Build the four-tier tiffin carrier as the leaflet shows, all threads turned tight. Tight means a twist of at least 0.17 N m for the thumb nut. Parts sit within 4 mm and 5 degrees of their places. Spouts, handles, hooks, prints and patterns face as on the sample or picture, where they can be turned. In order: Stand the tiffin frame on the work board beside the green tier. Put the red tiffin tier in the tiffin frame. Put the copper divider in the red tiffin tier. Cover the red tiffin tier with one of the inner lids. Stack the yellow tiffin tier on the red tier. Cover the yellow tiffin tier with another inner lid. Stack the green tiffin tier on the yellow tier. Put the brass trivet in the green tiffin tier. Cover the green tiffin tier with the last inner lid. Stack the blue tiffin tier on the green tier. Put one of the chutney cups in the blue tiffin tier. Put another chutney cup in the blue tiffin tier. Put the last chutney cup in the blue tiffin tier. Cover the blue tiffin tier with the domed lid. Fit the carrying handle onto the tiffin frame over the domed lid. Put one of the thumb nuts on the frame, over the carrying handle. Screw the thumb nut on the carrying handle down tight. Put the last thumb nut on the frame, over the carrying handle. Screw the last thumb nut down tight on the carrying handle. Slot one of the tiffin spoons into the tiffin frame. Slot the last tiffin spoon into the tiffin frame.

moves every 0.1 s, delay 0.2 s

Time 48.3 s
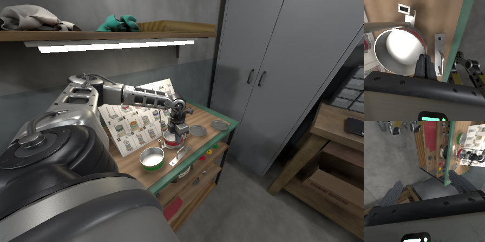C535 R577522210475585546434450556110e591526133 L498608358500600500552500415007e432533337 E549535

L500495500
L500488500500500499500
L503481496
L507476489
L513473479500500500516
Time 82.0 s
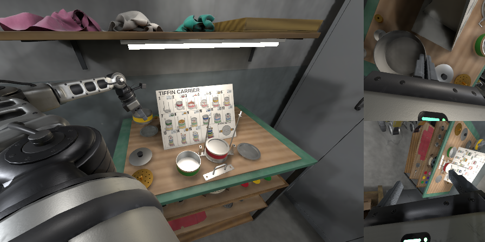C535 R577522210475585546434450556110e591526133 L456586377535593511547493412004e402531309 E549535

L531483460490493506500
L536487462491493505500
L540490464492493504500
L542494466493493503500
L543497468495494503500
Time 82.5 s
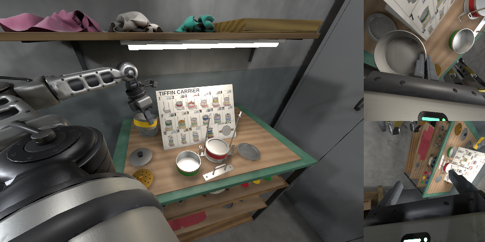C535 R577522210475585546434450556110e591527133 L471577354522598498561485422004e402529309 E549535

L544499470498495502500
L545502472500496501500
L546504474502497500500
L547505475503497500500
L548506477504499499500
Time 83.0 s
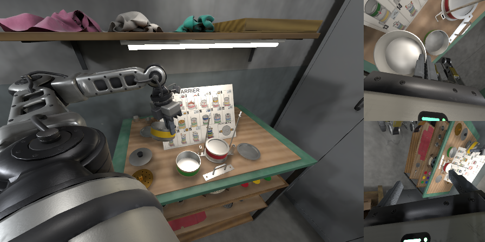C535 R577522210475585546434450556110e591527133 L495576337518598496569485429004e413530323 E549535

L548507479506501498500
L548508480508503497500e552507526
L549509481510505496500e554506522
L550509483511507494500e555507516
L550509483511508493500e554509511
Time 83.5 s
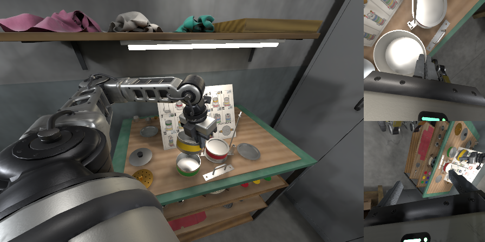C535 R577522210475585546434450556110e591527133 L522581325521597507567491426004e438535340 E549535

L548509484511508493500e550510507
L544508486510507493500e546510502
L534506489507505494500e533507500
L522504493505504496500
L511501498503502498500
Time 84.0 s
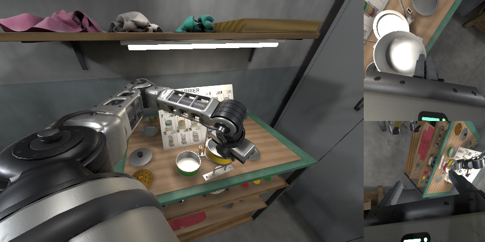C535 R577522210475585546434450556110e590526133 L548586315535591522555498417004e468539345 E549535

L503500500
L500500500
hold
hold
L500501507
L499503516
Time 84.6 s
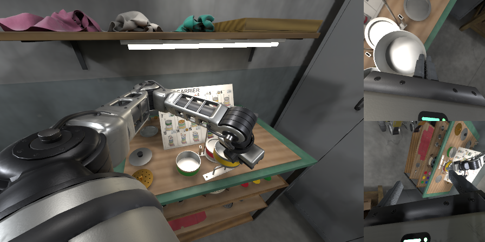C535 R577522210475585546434450556110e591526133 L552586314538589524553500415004e474540345 E549535

L498506528
L498507537500499499500
L498508539
L498508536501500500500
L499508527
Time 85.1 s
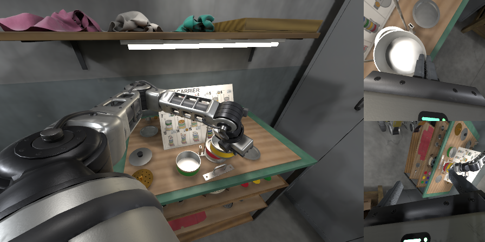C535 R577522210475585546434450556110e591526133 L552589328539589524554499416004e466541345 E549535

L499508518
L499508509
L500508502
L500508500
L500507500
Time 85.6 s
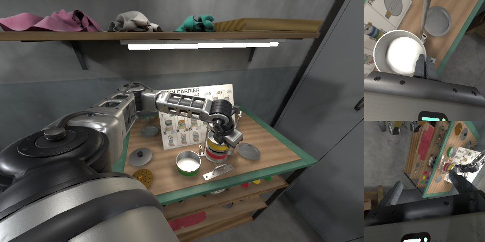C535 R577522210475585546434450556110e591526133 L551594339539589524553499415004e461542345 E549535

hold
hold
L500500499
hold
L500500500500500500510
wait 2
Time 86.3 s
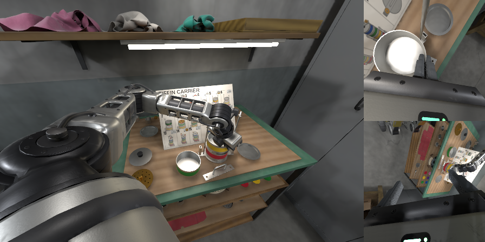C535 R577522210475585546434450556110e591526133 L551597339539589524553500416004e461543345 E549535

hold
L500499500
L500491499
L499483499500501500500
L496479496498503501500
L492480492497506502500e495487500
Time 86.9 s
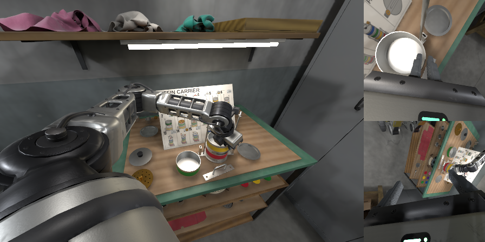C535 R577522210475585546434450556110e591526133 L552594338539589524553500415014e461543345 E549535

L487483488496510505500
L482487484494514508512
L477488483494515509500
L474488484494515509500
L468490487495516509500
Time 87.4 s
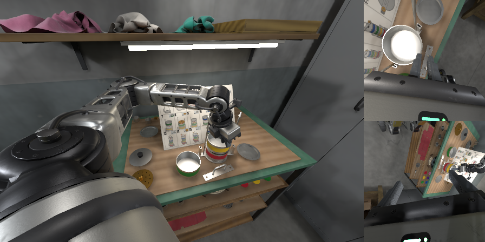C535 R577522210475585546434450556110e590527133 L544585332534594510537497407026e457538345 E549535

L461491493496515509500
L454495504497511508500
L450499514498507506500
L450503520499504503500
L451506524501501502500
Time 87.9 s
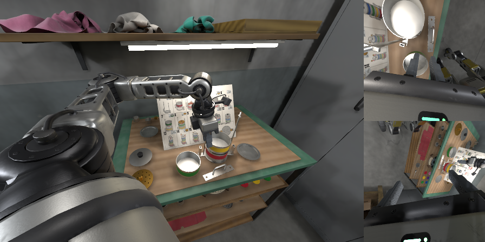C535 R577522210474585546434450556110e590527133 L523580330519598497514494401026e444534342 E549535

L452507527
L453507527
L452507527e466496472
L452507526501500501500e471499473
L453506526
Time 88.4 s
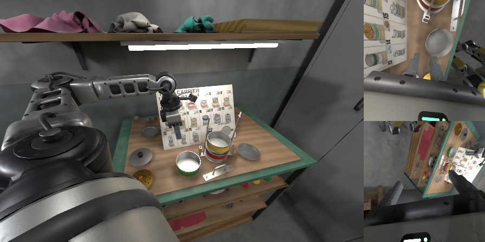C535 R577522210474585546434450556110e590527133 L496583344517598497512495401026e419531329 E549535

L453506527501500501500
L452507527501500501500
L452507526501501501500
L453507527502501501500e491501487
L454507529502501501500
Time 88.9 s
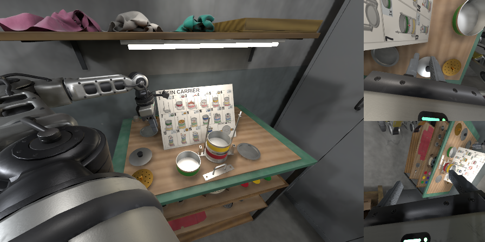C535 R577522210474585546434450556110e591526133 L469587359516599498512496401026e406529315 E549535

L457509532501503500500
L461511536501505501500
L472513541502509501500
L484515544502513502500
L501515544501515505500
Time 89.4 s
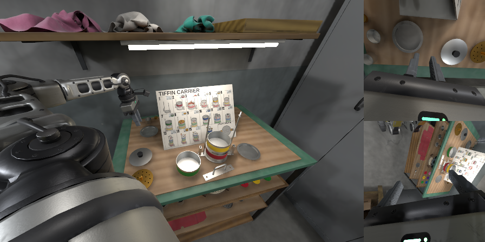C535 R577522210475585546434450556110e591527133 L446592377516599499506498400026e405529313 E549535

L517515541501516507500
L527513534502516508500
L529510527503514508500
L523506518502510506500
L514503510501506504500
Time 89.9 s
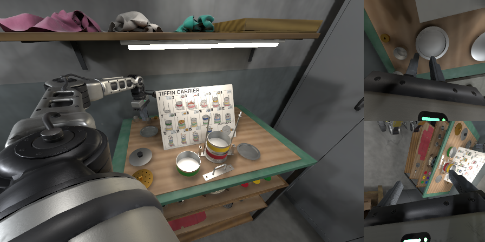C535 R577522210475585546434450556110e590527133 L451600399505600498478499403026e422533331 E549535

L507501505
hold
hold
hold
L500510500
L500521499501500500500
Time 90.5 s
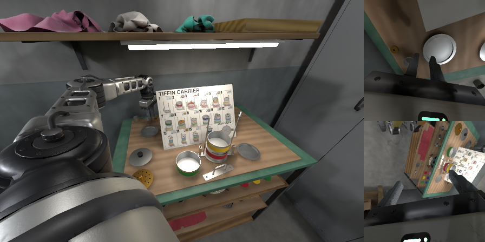C535 R577522210475585546434450556110e591527133 L456601403500600499470499405026e431535336 E549535

L501531499
L501536500
L500530500
L500519500
L500508500
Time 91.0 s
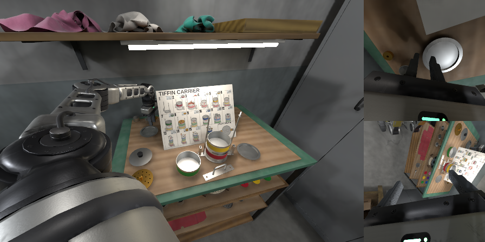C535 R577522210475585546434450556110e591527133 L457613403500600500470500405026e433538337 E549535

hold
hold
L500500500500500500474
hold
hold
